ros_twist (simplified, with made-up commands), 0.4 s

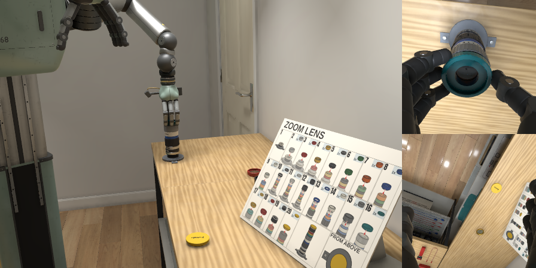R 515 45 1348, 0 0 -100, 0 100 0, 126, tips 0 -75 145, 23 74 147, 0 74 147, -23 74 147. L 83 551 1012, 0 0 -100, -88 48 0, 50, tips 0 32 145, 23 -28 146, 0 -36 147, -23 -29 146. Base. Camera 1449 -395 1363, -76 61 -24, 64 77 -5

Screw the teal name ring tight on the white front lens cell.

right_twist: {linear: {x: 0.000, y: 0.000, z: 0.000}, angular: {x: 0.00, y: 0.00, z: 0.00}}
right_gripper: {position: 0.126}
right_thumb: {thumb_x: 0.000, thumb_y: 0.000, thumb_z: 0.000}
right_index: {index_x: 0.000, index_y: 0.000, index_z: 0.000}
right_middle: {middle_x: 0.000, middle_y: 0.000, middle_z: 0.000}
right_ring: {ring_x: 0.000, ring_y: 0.000, ring_z: 0.000}
left_twist: {linear: {x: 0.002, y: 0.003, z: 0.000}, angular: {x: 0.01, y: 0.00, z: -1.95}}
left_gripper: {position: 0.035}
left_thumb: {thumb_x: 0.000, thumb_y: 0.000, thumb_z: 0.000}
left_index: {index_x: 0.000, index_y: 0.000, index_z: 0.000}
left_middle: {middle_x: 0.000, middle_y: 0.000, middle_z: 0.000}
left_ring: {ring_x: 0.000, ring_y: 0.000, ring_z: 0.000}
cmd_vel: {linear: {x: 0.000, y: 0.000}, angular: {z: 0.000}}
